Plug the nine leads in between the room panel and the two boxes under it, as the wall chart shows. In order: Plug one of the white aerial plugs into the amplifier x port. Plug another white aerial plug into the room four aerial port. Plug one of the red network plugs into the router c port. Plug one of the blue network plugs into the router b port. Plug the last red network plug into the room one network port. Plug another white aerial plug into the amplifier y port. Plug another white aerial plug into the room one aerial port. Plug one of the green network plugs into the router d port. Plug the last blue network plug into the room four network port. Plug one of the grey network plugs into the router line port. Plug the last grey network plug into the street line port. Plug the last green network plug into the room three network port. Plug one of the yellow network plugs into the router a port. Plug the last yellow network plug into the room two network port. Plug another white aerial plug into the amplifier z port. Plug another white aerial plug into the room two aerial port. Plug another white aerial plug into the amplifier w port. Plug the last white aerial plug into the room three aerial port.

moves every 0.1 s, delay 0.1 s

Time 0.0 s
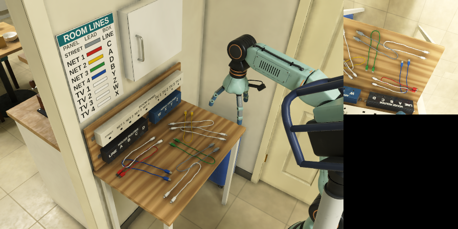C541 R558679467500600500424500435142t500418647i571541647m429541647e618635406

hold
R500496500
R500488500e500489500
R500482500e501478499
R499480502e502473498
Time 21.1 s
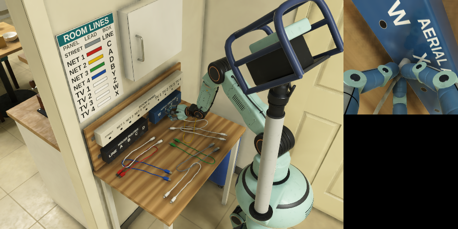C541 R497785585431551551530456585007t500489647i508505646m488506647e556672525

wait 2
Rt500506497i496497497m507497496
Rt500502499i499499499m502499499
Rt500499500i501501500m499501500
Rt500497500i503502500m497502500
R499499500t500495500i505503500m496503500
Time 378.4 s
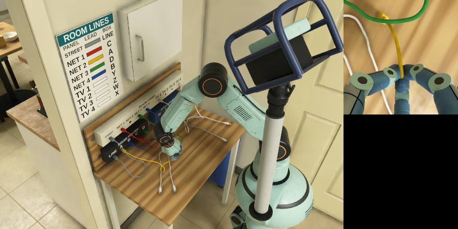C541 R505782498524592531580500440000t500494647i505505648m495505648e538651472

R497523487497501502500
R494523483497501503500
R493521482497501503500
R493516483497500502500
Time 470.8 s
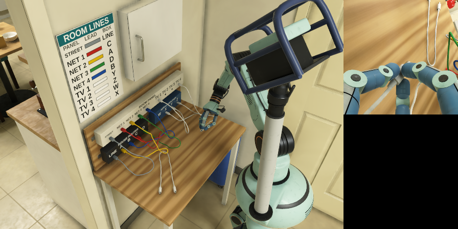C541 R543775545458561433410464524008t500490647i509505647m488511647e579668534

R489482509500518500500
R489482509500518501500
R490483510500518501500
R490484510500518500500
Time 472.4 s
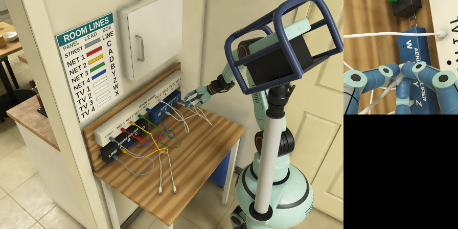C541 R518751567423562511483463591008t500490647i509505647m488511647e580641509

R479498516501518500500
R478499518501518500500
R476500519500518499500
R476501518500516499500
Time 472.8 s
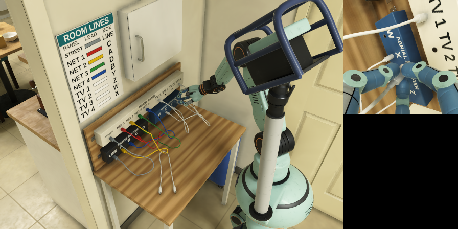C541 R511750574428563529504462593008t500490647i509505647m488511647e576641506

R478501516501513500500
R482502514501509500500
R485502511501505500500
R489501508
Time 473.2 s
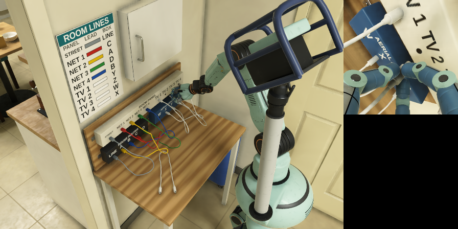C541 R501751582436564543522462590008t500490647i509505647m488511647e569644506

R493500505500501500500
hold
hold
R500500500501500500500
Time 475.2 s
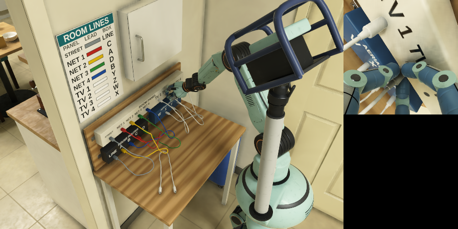C541 R495751585438566543523462590009t500490647i509505647m487510647e566647508

R497500502
hold
hold
R497500502
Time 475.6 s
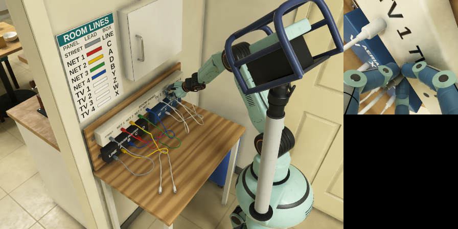C541 R495751586438566543523462590009t500489647i509505647m487510647e566647508

R497500503
R497501503
R497501503
hold
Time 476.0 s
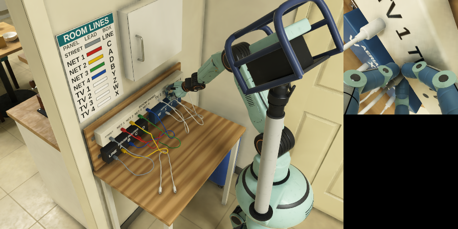C541 R495751586438566543523463590009t500489647i509505647m487510647e566647508

hold
Rt500512494i498499499m508494498
Rt500523485i498499500m517489489
Rt500522485m517488489
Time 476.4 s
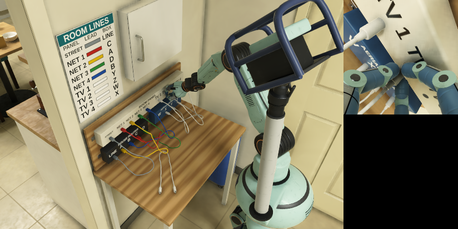C541 R495751586438566543523462590008t500490647i508504647m487510648e566647508

Rt500519488i498499500m517486488
Rt500516490i496497499m517484488
Ri494495497
Rt500515490i493494496
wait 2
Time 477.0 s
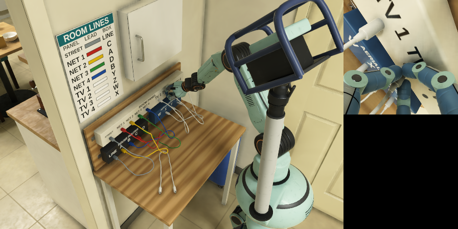C541 R494751586438565543523462590007t500493644i508505648m487512647e566647508

hold
R497500501
hold
R497500502
hold
R496501502
Ri499500499
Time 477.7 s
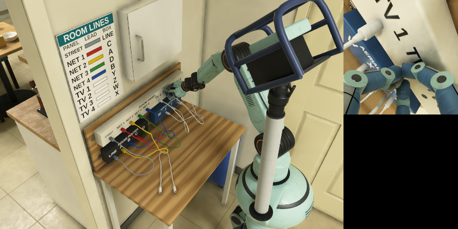C541 R494751586438566543523462590006t500494644i507504647m486512647e566647508

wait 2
R498500501t500507496m510492495
R500500500t500499500i500499500m500499500
R502502498501500503500t500498500i502500500m498501500
R504504497504501506500t500496500i504501500m497502500
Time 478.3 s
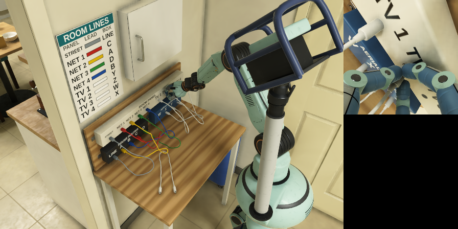C541 R495751586437564544524462590009t500493644i508505647m484513648e566647508

R507506497506501508500t500492501i509505500m495502499
R509506497506501508500t500488502m495500499
R507504498505501507500t500488502m498498499
R504503498504501505500t500494502m502496500
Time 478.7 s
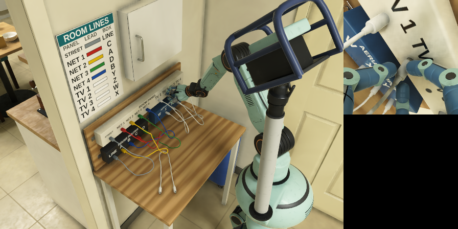C541 R497753585432554549529459586023t500483645i515509647m480514647e566648509

Rt500499501
R500501500501500501500
R500500500
hold
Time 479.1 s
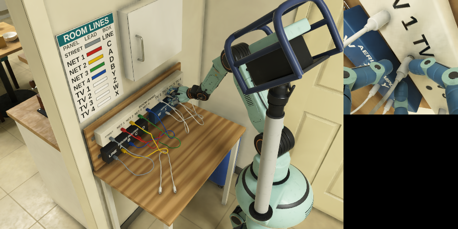C541 R498753585430550551531457585024t500480647i517510647m483510647e566649510

Rt500505500i495497499m505497499
R501500500
Rt500505500i495497500m505497500
R501500500t500505500i496498500m504497500
Rt500505500i496498500m504497500
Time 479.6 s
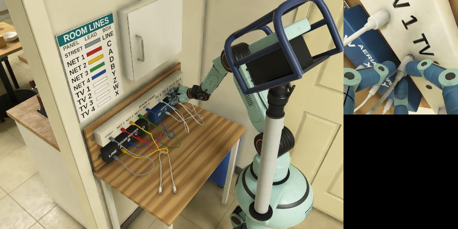C541 R498753585430550551531457585013t500485647i513507647m488508647e566649510

R499499500t500505500i499500500m505497500
R498498500t500501500m502498500
R497498501t500507496i490494494m509495494
R496498502t500514492i481489488m518490487
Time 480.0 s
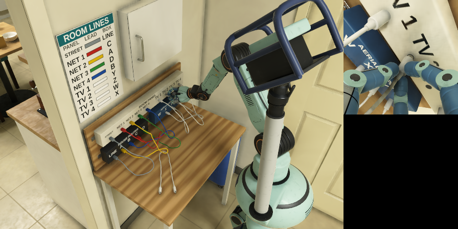C541 R498753585430551551531457585009t500489647i512507647m489506648e566649510

R495498503t500519488i476486483m524487482
R494499504t500517490i478487485m522488485
R493500505t500514492i482489488m519490488
R492500506t500510495i487492492m514493492
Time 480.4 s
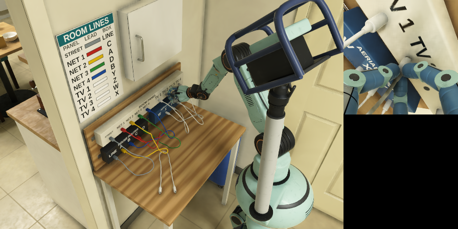C541 R497752585430551551531457585005t500490646i509505646m490505646e566649510

R491499506t500506497i493496496m508496496
R492499506t500505498i494497497m507497497
R494498504
R494497504
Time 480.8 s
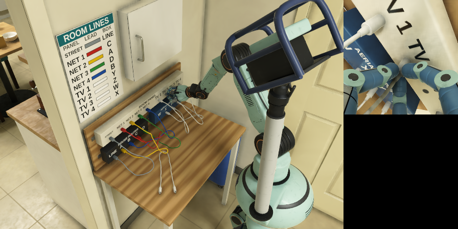C541 R496752586431551551531457585006t500488646i509505645m489504646e565649510

R496498503
R498500502
R499500501
R501500500
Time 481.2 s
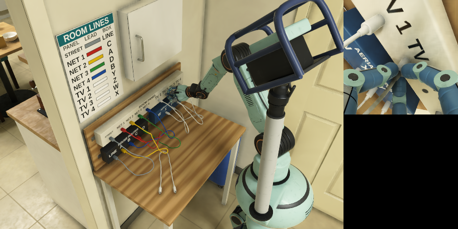C541 R497752585430551551531457585006t500488646i509505646m489504646e566649510

R501500500
Ri494496497m508496496
Rt500507497i493496496m509495495
R500500500t500508496i491495495m510495494
Rt500506497i493496496m508496496
Rt500502499i498499499m503499499
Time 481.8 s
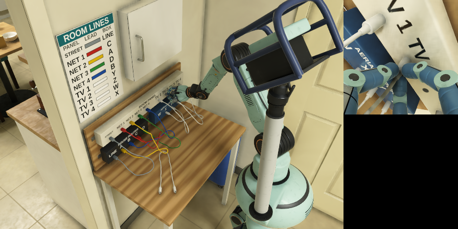C541 R497752585430550551531457585007t500488647i509505646m490505647e566649510

R500500500t500499500i501501500m499501500
Rt500496500i503502500m497502500
Rt500495500i504503500m495503500
Rt500491500i509505500m492505500
R500499500t500493500i507504501m494504500
R502494498t500496500
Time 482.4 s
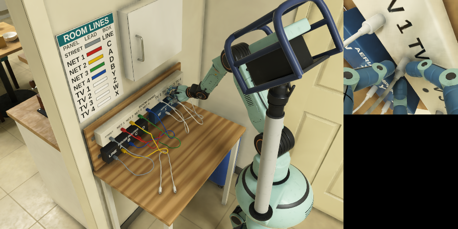C541 R497752585430550551531457585020t500481647i515509646m484508647e566649510

R505489495500499500500
R508484490499498500500
R512480483499496500500
R518478472500490500500
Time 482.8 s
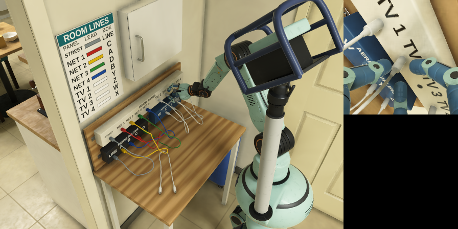C541 R499746582429551549529458586026t500479647i518510647m481510647e568645507

R522480464500485499500
R522484460499482499500
R520490461498481499500
R518495464498481499500
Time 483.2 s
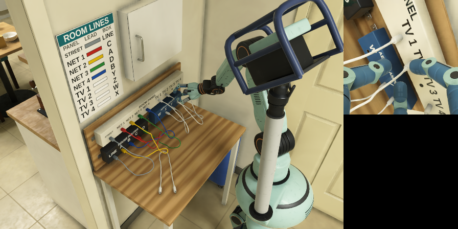C541 R509738564420552530506458591026t500479647i518510647m481510647e579635498

R517497466499480499500
R516498468499480499500
R515499469499481499500
R513501470499481499500
